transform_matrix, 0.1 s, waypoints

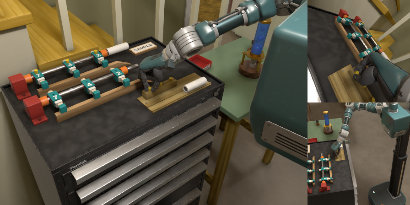R 529 -162 42, 5 1 -100, 95 30 5, 7, tips 15 31 125, 24 52 126, 6 54 126, -10 40 66, -21 40 60. Base. Camera 19 472 651, 47 -61 -64, -78 -63 2
matrix: -0.298 0.953 0.053 0.529 0.954 0.298 0.014 -0.162 -0.002 0.055 -0.999 0.042; gripper: 0.007; thumb: 0.015 0.031 0.125; index: 0.024 0.052 0.126; middle: 0.006 0.054 0.126; ring: -0.010 0.040 0.066; little: -0.021 0.040 0.060
base: 0.000 0.000 0.000

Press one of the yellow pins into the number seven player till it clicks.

matrix: -0.298 0.953 0.051 0.528 0.955 0.297 0.013 -0.163 -0.002 0.053 -0.999 0.042; gripper: 0.000; thumb: 0.016 0.046 0.120; index: 0.021 0.043 0.123; middle: 0.006 0.049 0.122; ring: -0.010 0.040 0.063; little: -0.021 0.040 0.058
base: 0.000 0.000 -0.001
